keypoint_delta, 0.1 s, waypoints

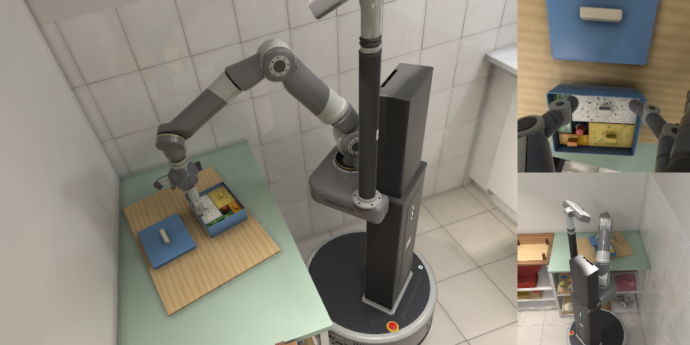R -385 915 970, -2 100 -2, -51 1 86, 78, tips 0 -51 176, 30 121 160, 0 50 178, -30 119 162. Base. Camera 1019, -11 64 76, 99 16 0

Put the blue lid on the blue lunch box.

R465499473497500496493498503t500498500i500503497m500501500r500505496 B500500500
